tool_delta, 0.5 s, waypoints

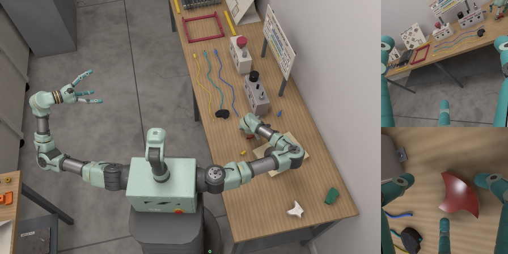R 278 1536 920, 21 90 37, -54 43 -72, 95, tips 0 -55 147, 48 28 146, -48 28 146. L -519 1139 929, 85 25 47, 47 7 -88, 142, tips 0 82 147, 71 -41 147, -71 -41 147. Base. Camera 1575, -4 85 52, 100 5 0

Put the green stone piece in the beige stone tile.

R567499436508508532501t500500500i500500500m500500500 L500501500500500500500 B500500500
